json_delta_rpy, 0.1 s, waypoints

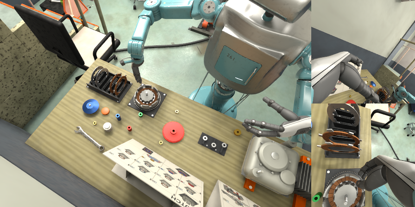R 469 -388 110, 31 54 -78, -39 -68 -62, 14, tips 15 33 125, 24 62 125, 6 62 126. L 481 153 464, -8 -96 -26, -99 10 -7, 96, tips 15 12 123, 21 -106 124, 4 -106 125. Base. Camera 855 53 977, -34 -28 -90, -63 78 -1

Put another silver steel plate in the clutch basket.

{"right": {"position": {"x": 8.9, "y": -29.0, "z": 29.4}, "rotation": {"roll": -4.6, "pitch": -1.2, "yaw": 3.6}, "grip": 0.03, "thumb": {"thumb_x": 1.0, "thumb_y": 10.0, "thumb_z": -3.0}, "index": {"index_x": -1.0, "index_y": -5.0, "index_z": -1.0}, "middle": {"middle_x": 0.0, "middle_y": -5.0, "middle_z": -2.0}}, "base": {"forward": 0.1, "left": 0.2, "turn_left": 0.0}}
